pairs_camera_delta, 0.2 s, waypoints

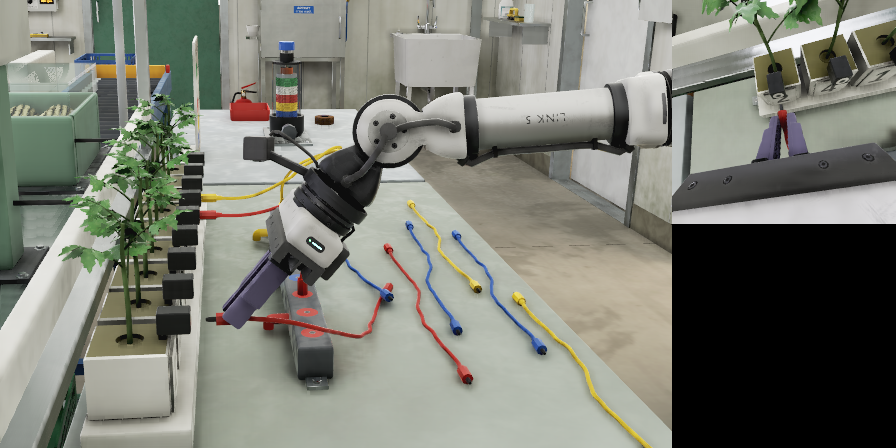R -94 82 800, -65 75 14, -13 -29 95, 11. Base. Camera 432, 2 -96 -29

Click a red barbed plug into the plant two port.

position x=-6 y=-1 z=-2 rotation rx=-0.1 ry=+0.0 rz=-0.1 grip=-10 | base forward=+0 left=+0 turn_left=+0.0
